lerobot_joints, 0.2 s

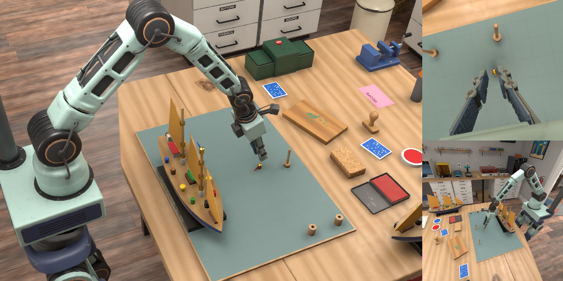R joints 0 40 -4 104 10 17 -11, 615 -26 84, 33 0 -94, -2 -100 0, 22. Torso joints 444. Base. Camera -90 -999 1254, 35 64 -69, 89 -46 3
{"j1.pos": -0.1, "j2.pos": 40.4, "j3.pos": -3.9, "j4.pos": 103.5, "j5.pos": 10.5, "j6.pos": 17.0, "j7.pos": -11.0, "grip.pos": 16, "t1.pos": 444.0, "forward.pos": 0.0, "left.pos": 0.0, "turn_left.pos": 0.0}

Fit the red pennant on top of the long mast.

{"j1.pos": 0.0, "j2.pos": 42.2, "j3.pos": -3.4, "j4.pos": 103.9, "j5.pos": 10.6, "j6.pos": 14.3, "j7.pos": -11.0, "grip.pos": 16, "t1.pos": 444.0, "forward.pos": 0.0, "left.pos": 0.0, "turn_left.pos": 0.0}
